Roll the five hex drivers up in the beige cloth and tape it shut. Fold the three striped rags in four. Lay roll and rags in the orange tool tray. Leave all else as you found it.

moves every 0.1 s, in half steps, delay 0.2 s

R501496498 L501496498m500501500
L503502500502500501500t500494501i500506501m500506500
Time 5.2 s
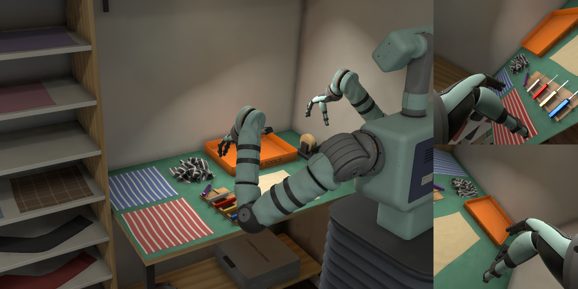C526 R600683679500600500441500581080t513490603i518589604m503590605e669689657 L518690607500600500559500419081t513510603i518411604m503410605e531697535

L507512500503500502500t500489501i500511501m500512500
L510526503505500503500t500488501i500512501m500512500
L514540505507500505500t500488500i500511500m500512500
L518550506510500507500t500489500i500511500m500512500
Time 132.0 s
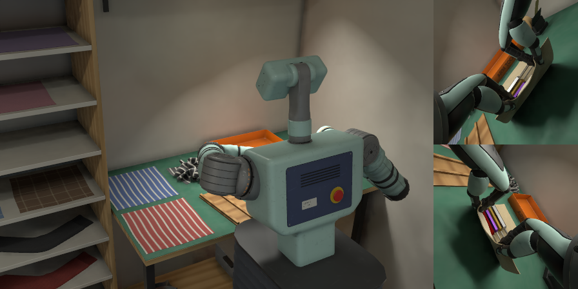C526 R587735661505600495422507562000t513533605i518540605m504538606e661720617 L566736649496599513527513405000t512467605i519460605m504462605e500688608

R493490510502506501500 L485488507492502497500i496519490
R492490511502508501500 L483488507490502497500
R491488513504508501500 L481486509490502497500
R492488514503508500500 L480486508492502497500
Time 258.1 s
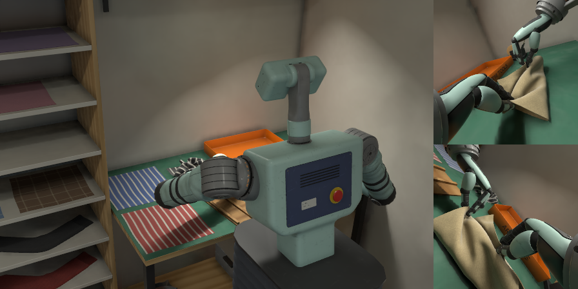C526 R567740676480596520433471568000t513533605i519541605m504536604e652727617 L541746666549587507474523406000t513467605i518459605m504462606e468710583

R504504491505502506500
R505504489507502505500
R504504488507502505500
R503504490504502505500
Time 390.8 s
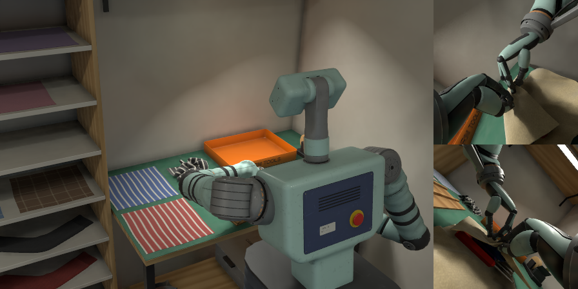C526 R576743646463574556458433562000t514537604i519545606m503538605e662732565 L566743648535591524425542450001t513467603i518453605m503453605e488695573

Rt502522488i497479490m501492495 Lt499504501
Rt500507496i498493497m500505499 Lt499505501
Rt499484501i499513500m500522501 Lt499505502
Rt499473501i500522500m500528501 Lt500505502
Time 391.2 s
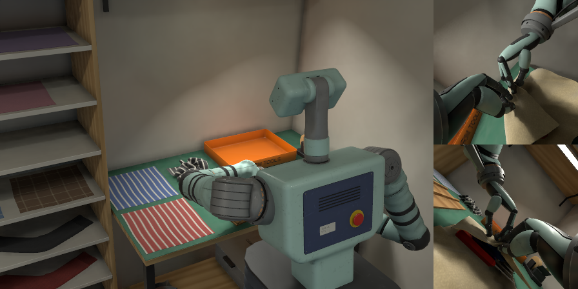C526 R576743646463574556458433562000t514537604i518545606m503539605e662732564 L566743648535591524425542450005t513469604i518451605m503451605e488695573

Rt499471500i500523498m500522499 Lt500505502
Rt500484500m500512499
Ri500513498 Lt499506501
Ri501509499 Li501497501
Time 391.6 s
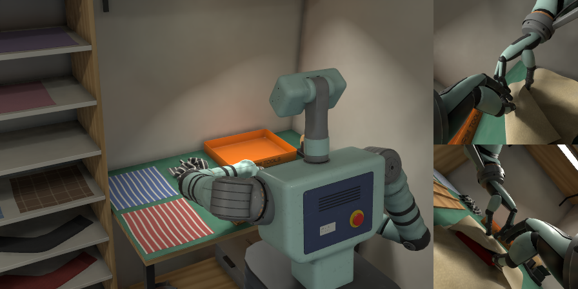C526 R576743646463574556458433562042t513511604i517564605m503566605e662732564 L566742648535590524425543449005t513470605i517453605m503451605e488695573

Rt500501500i501508500
Rt500501500 Li501497501
R501494496
R502494494498500499500i502503500
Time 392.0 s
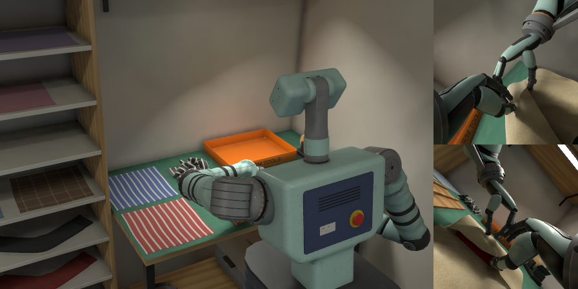C526 R576743646463574556459433562046t513510605i517570604m503568605e662732564 L566742648536590524425543449007t513471605i518451605m503451605e487695573

R502494494 Lt500505501i500498500m500499500
R502494494i502501501
R503494492498500499500i502500501
R503496492i501498501
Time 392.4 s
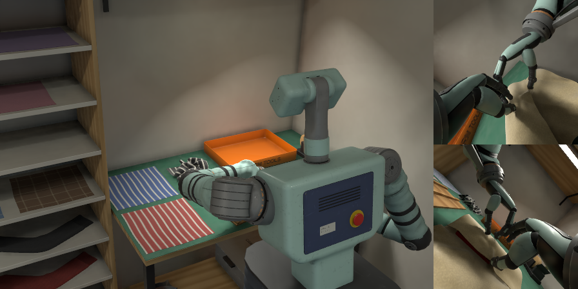C526 R577743645464575555458434563047t513511605i518573605m503568605e663731564 L566742648536590524425543450008t512471605i518450605m503450605e487695573

R506496492497498498500i501497500
R508494489495498497500i501496500
R512492486492500494500
R517492483487500491500i500498500
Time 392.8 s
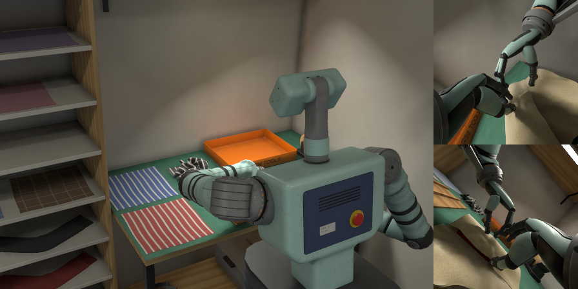C526 R578743643464577553457437564046t513511605i519570605m503568605e665730564 L566742648535590524425543450008t512471604i518450605m503450605e488695573

R519492479485500490500i499499500 Li500501500
R519492479484500488500
R519496479484500488500
R521500481484500488500 Lt501506501i500501500
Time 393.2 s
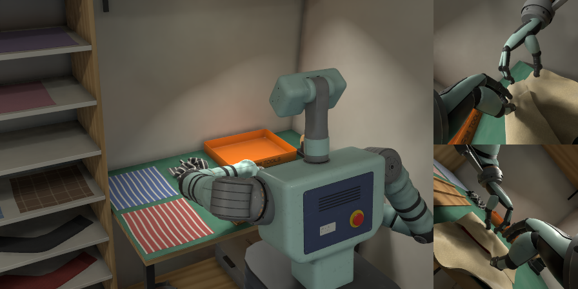C526 R582742640470584545454446570045t513511605i518568605m503568605e669726566 L566742648535591524425542450008t512470604i518449606m503450605e488695573

R521504481485500490500e522476518
R517508483487500491500
R512510486490500493500 Lt500506501
R506512492
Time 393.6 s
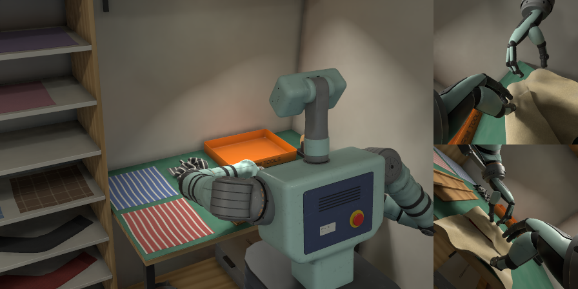C526 R587743636477591535450458576045t513511605i518568605m503568605e675721570 L566742648535591524425542450008t513471604i518450606m503450605e488695573

R501514496498500499500
R500514497
R500512497
R501508498
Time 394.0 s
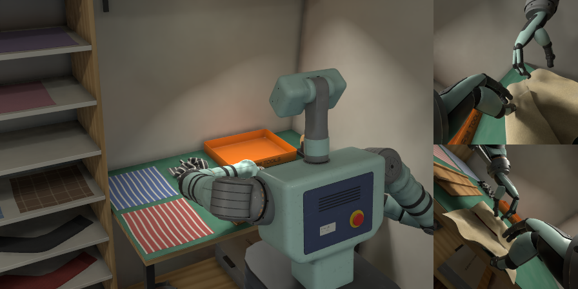C526 R588747634479593531449462577045t513511605i518568605m503568605e676720569 L566742648535591524425542450009t513471604i518450606m503450605e488695573

R500504500 Lt499505501
R498500499
hold
hold
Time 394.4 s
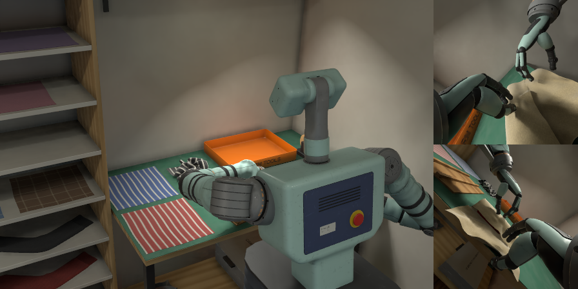C526 R588749634479593531449462577045t513511605i518568605m503568605e675720568 L566742648535591524425542450009t513471604i518450606m503450605e488695573

hold
R497498500
R495496504
R491496509
R489496512 Lt500505502
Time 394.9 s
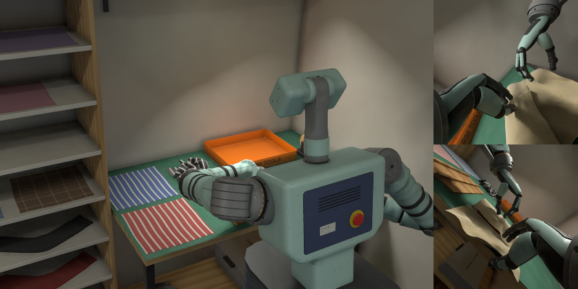C526 R588749635479593531449462577045t513511605i518568605m503568605e675721569 L566742648535591524425542450009t513471604i518450606m503450605e488695573

R489498512500500497500
R488496514
R488496514
R491494513
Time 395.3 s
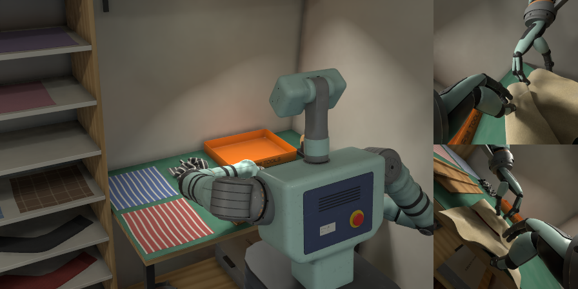C526 R586749637480593531448463577045t513511605i518568605m503568605e673722573 L566742648535591524425542450008t513471605i518450606m503450605e488695573

R493492510
R494490505 Lt500506501
R495488504
R495486504
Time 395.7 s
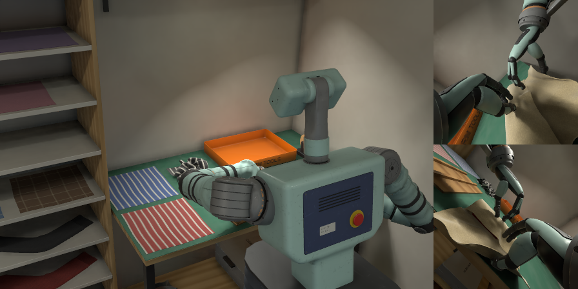C526 R584748640480593531448463577045t513511605i518568605m503568605e671723576 L566742648535591524425542450008t513471605i518450606m503450605e488695573

R495488504
R495488504
R498490503 Lt499506500
R497492500
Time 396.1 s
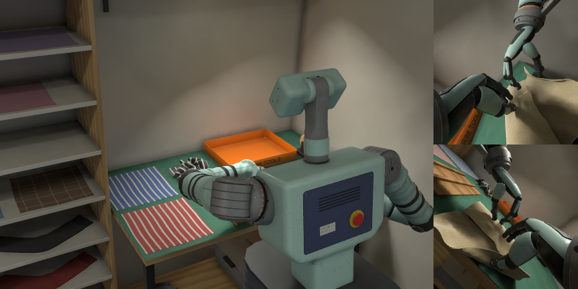C526 R583746642480593531448463577045t513511605i518568605m503568605e670723578 L566742648535591524425542450008t513471605i518450606m503450605e488695573

R498494499
hold
hold
hold
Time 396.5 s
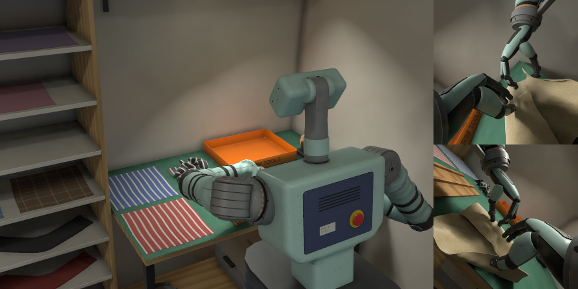C526 R583745642480593531448463577045t513511605i518568605m503568605e670723579 L566742648535591524425542450009t512472604i518450606m503450605e488695573

Lt500505502
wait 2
R498498499 Lt500505501
R500502500
R500504500 Lt500505501
R501504498500498500500
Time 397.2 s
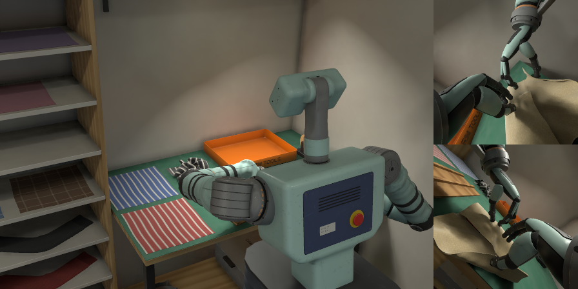C526 R583745642480593531448463577045t513511605i518568605m503568605e670723579 L566742648535591524425542450008t512471604i518450606m503450605e488695573

R501506498
R503506500
R500504500
R500502500
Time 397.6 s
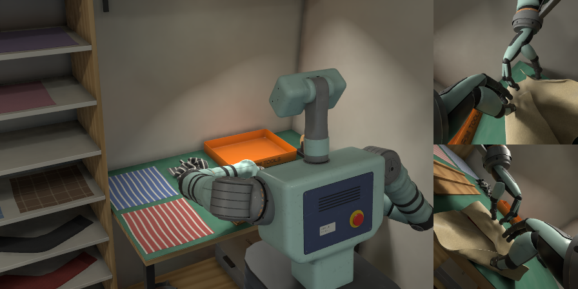C526 R583747642479593531448463577045t513511605i518568605m503568605e671723578 L566742648535591524425542450008t513471604i518450606m503450605e488695573

hold
hold
hold
Lt500504502
hold
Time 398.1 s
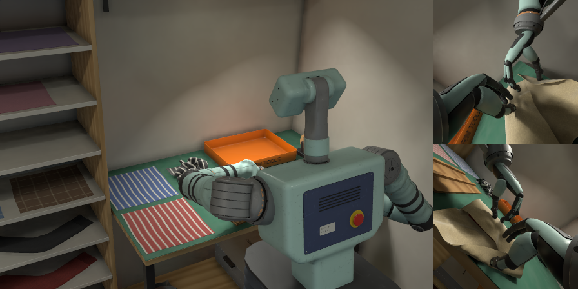C526 R583748643479593531448463577045t513511605i518568605m503568605e670723578 L566742648535591524425542450008t513471604i518450606m503450605e488695573

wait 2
Lt500506501
Lt500506500
hold
Lt500506500
Rm500499500 Lt500506501
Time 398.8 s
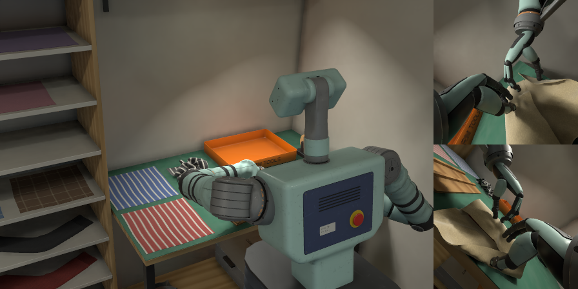C526 R583748643479593531448463577045t513511605i518568605m503568605e670723578 L566742648535591524425542450007t513470605i518450606m503450605e488695573

R500498497498500499500t500506500i500494500m500494500
R502498497493500495500t500507500i500492500m500492500
R503496495490500493500t500508499i500495499m500498499
R502496497486500492500t500501500i500498500m500498500
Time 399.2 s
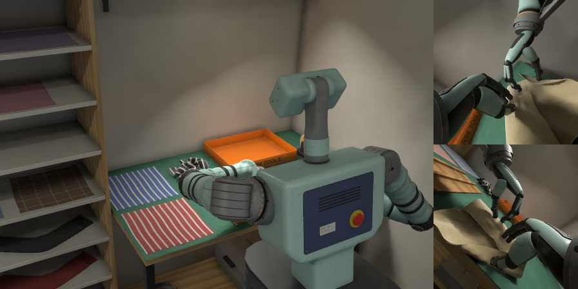C526 R583748642481594529447466578036t513515605i518564606m503563605e671723579 L566742648535591524425542450008t513471604i518450606m503450605e488695573

R502498497483500490500t500504500i500496500m500496500
R503498495484502488500
R503496495485502490500i500498500m500499500e495488531
R503496495489500492500t501514497i499492498m500496499
